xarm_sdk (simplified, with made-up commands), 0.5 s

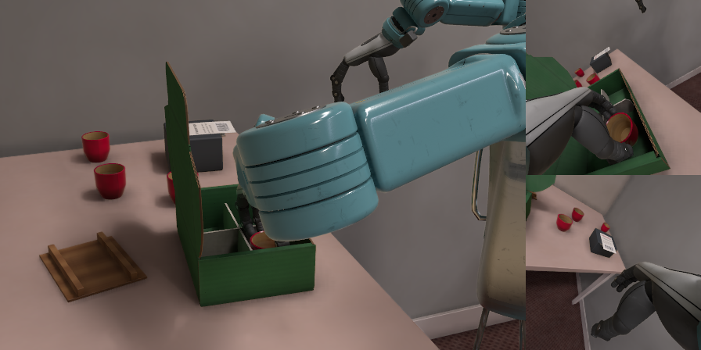R 490 -205 153, 0 0 -100, 99 11 0, 75, tips 15 1 124, 21 91 126, 4 92 126. L 413 227 60, -5 -15 -99, -88 47 -2, 63, tips 15 -8 124, 21 -86 125, 4 -86 125. Base. Camera -68 933 525, 53 -75 -39, -82 -57 0
right.set_servo_cartesian([489.8, -205.4, 152.7, 179.8, 0.2, 96.6])
right.set_gripper_position(666)
right.move_thumb(15.2, 1.4, 124.3)
right.move_index(20.7, 91.4, 125.7)
right.move_middle(3.8, 91.9, 125.5)
left.set_servo_cartesian([412.6, 227.4, 60.2, -178.6, -9.1, -118.1])
left.set_gripper_position(557)
left.move_thumb(15.1, -7.7, 124.5)
left.move_index(20.9, -85.6, 125.4)
left.move_middle(4.0, -85.7, 125.4)
base.move(0.0, 0.0, 0.0)

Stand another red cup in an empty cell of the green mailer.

right.move_thumb(15.3, 1.4, 124.3)
right.move_index(20.7, 91.6, 125.7)
right.move_middle(3.7, 91.7, 125.6)
left.set_servo_cartesian([417.2, 228.9, 154.0, -182.1, -6.1, -114.2])
left.set_gripper_position(562)
left.move_thumb(14.8, -7.4, 124.5)
left.move_index(20.9, -85.4, 125.4)
left.move_middle(4.0, -85.9, 125.5)
